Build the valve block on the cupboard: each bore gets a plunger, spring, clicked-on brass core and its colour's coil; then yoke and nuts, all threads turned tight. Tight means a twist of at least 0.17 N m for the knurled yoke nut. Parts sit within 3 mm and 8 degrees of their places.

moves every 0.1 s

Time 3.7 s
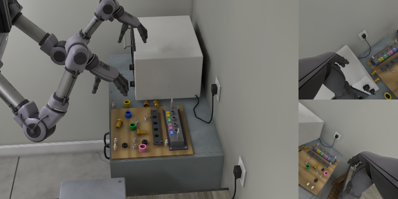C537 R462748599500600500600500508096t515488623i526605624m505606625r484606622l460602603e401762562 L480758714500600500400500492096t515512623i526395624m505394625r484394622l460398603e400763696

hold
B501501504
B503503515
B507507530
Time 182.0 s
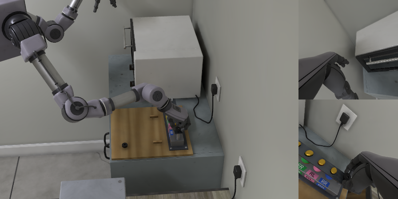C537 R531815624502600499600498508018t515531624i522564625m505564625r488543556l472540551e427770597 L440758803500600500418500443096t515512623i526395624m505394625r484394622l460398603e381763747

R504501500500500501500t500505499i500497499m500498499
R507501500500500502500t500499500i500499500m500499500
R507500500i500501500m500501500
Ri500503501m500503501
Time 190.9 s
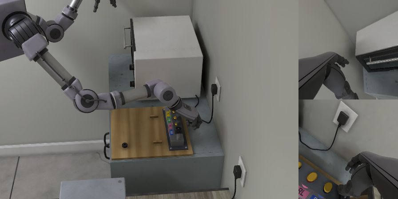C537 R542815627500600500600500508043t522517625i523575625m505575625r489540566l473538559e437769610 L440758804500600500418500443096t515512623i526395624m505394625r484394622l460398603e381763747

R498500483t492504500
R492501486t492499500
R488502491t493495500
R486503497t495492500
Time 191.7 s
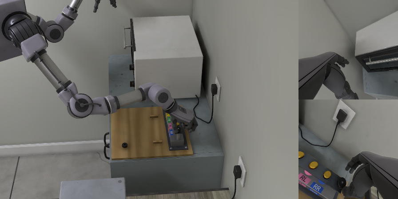C537 R536815623500600499600500508045t508516624i523575625m505575625r489540566l473538559e432769602 L440758803500600500418500443096t515512623i526395624m505394625r484394622l460398603e381763747

R501501515t507497501
R507500512t506501500
R510499508t504504500
R512499503t503506500
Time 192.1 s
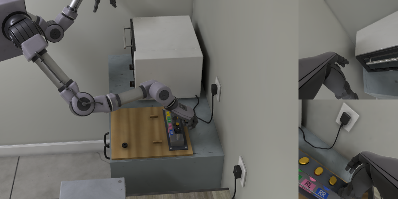C537 R537816628500600500600500508050t516510625i523575625m505575625r489540566l473538559e433770608 L440758803500600500418500443096t515512623i526395624m505394625r484394622l460398603e381763747

R512500498t501507500
R511500493t499509500
R508499488t497510499
R503499485t495509499
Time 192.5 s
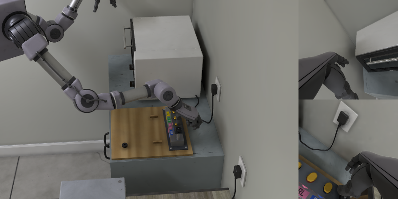C537 R542815627500600500600500508043t522517625i523575625m505575625r489540566l473538559e437769610 L440758804500600500418500443096t515512623i526395624m505394625r484394622l460398603e381763747

R498500483t493505499
R492501486t493500500
R488502491t495496500
R486502498t496493501
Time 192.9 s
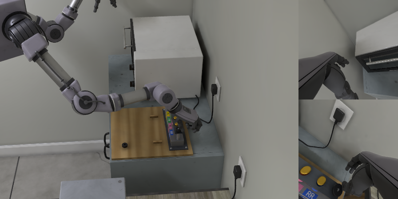C537 R540815622500600500600500508032t514528623i523575625m505575625r489540566l473538559e435768605 L440758803500600500418500443096t515512623i526395624m505394625r484394622l460398603e381763747

R485502502t498489501
R487502507t500488502
R488503511t502486502
R485503510t505486502
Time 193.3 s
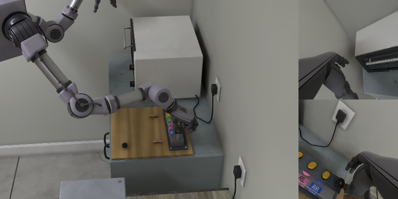C537 R536814622501600499600499508038t507522623i523575625m505575625r489540566l473538559e432769602 L441758803500600500418500443096t515512623i526395624m505394625r484394622l460398603e381763747

R481504507t509488502
R486503502t508495501
R495500499t502503500
Rt500506499
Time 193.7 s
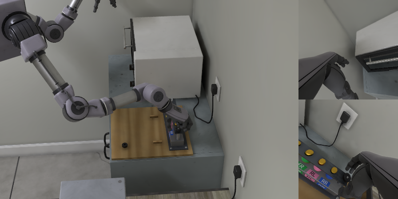C537 R531815624500600500600500508048t516512625i523575625m505575625r489540566l473538559e428770598 L440758803500600500418500443096t515512623i526395624m505394625r484394622l460398603e381763747

hold
R500500500500496500500t499502500i500498500m500499500
R500500500501479500500t499503500i500495500m500496500
R500501499501460501500t500504500
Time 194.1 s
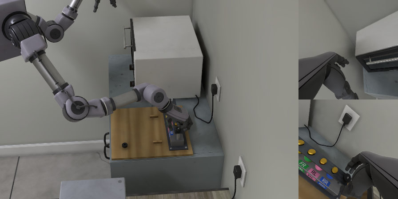C537 R531816625500600500598500520041t515517624i523574625m505574625r489540566l473538559e428768596 L440758803500600500418500443096t515512623i526395624m505394625r484394622l460398603e381763747

R500500498500452500500t500505500i500496500m500496500
R501499500501450500500t500505500i500497500m500496500
R500499500501451500500t500504500i500495500m500496500
R500499500501450500500t500504500i500495500m500496500
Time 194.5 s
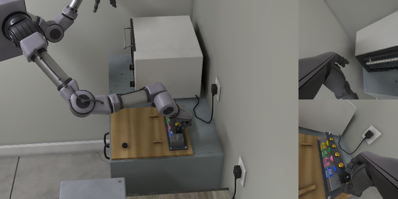C537 R531816624500600500564501577031t515523624i522569625m505569625r489540566l473538559e437760596 L440758803500600500418500443096t515512623i526395624m505394625r484394622l460398603e381763747

R500498501501463500500t500504500i500495500m500496500
R499499503501481500500t500504500i500497500m500496500
Rt500504500i500501500m500496500
Rt500505500m500496500
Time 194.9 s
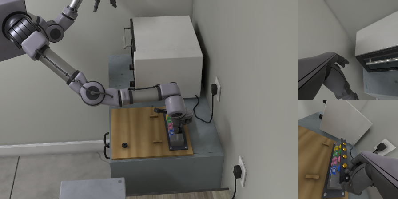C537 R531816624500600501535499594022t515527624i522564625m505564625r489540566l473538559e445756604 L440758803500600500418500443096t515512623i526395624m505394625r484394622l460398603e381763747

Rt500505500m500496500
R501500500499510500500t500504499i500497499m500499499
R501500499499524500500t502524491i499487496m500490495r500500498l500500499
R500500500500533500500t505541479i498478492m500482490r500500497l500500497
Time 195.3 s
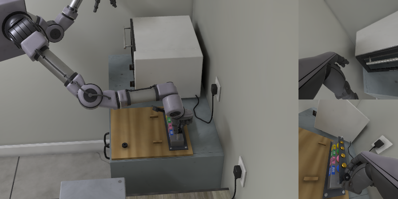C537 R531816624500600499549501587018t515530624i522563625m505563625r489540566l473538559e441758600 L440758803500600500418500443096t515512623i526395624m505394625r484394622l460398603e381763747

R500500501501535500500t507547472i498475489m500477487
R501499501501536500500t507539480i498479492m500480490r500500497
R501499501500536500500t509536482i499482493m500481491r500500497l500500498
R501499500500537499500t511541478i498480492m500478489l500500498
